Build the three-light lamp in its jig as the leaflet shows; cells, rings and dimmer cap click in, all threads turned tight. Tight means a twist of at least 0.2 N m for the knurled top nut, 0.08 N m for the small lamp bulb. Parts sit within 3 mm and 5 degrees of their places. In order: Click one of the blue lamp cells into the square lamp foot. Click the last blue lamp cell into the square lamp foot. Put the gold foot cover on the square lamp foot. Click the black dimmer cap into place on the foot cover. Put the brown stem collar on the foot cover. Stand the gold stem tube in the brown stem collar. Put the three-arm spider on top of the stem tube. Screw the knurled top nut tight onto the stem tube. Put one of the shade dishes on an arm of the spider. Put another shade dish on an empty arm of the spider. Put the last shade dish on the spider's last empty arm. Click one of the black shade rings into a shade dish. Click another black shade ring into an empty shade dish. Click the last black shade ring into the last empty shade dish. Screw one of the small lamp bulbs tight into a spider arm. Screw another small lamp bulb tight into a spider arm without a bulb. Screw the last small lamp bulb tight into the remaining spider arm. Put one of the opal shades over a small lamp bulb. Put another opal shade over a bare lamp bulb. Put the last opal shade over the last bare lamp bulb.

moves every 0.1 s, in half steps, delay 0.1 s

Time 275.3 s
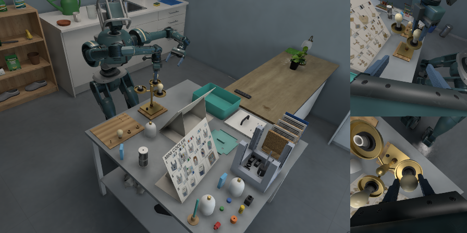C539 R482735647500600500474500597049e423670604 L511724684459558429414500550099e498702787

R500500500502390500500
R500500500502388500500e505520493
R500500500502388500500
R500500500502390500500e503518494
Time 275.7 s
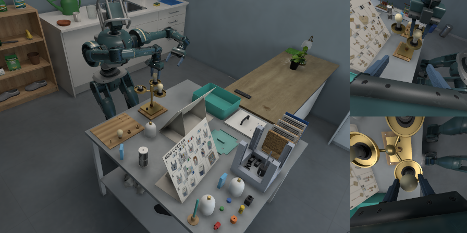C539 R483735647500600500410500544049e423675602 L512723684459558429414500550099e498702787

R500500500502388500500
R502500500502390500500e503520494
R500500500502390500500
R500500500502390500500e502514496
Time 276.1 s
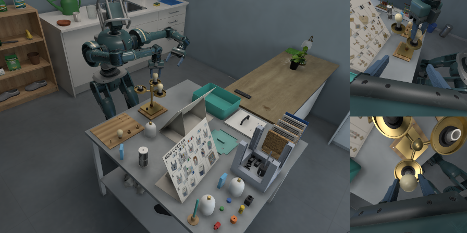C539 R483735647500600500408500461049e424679601 L512723684459558429414500550099e498702787

R500500500502388500500
R500500500502390498500e500512496
R500500500502390500500
R500500500502390500500
